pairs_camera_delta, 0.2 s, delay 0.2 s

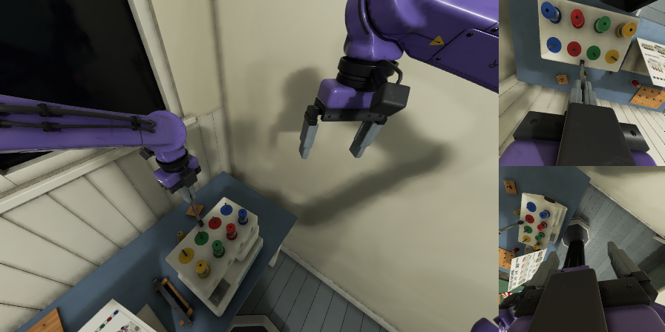R 160 -32 327, 0 73 68, 100 -2 2, 94. L -175 86 480, 1 73 68, -55 57 -61, 7. Base. Camera 1520, 0 -73 -68

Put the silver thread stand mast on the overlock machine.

R: position x=+0 y=+0 z=+0 | L: position x=+1 y=+7 z=+6 grip=-6
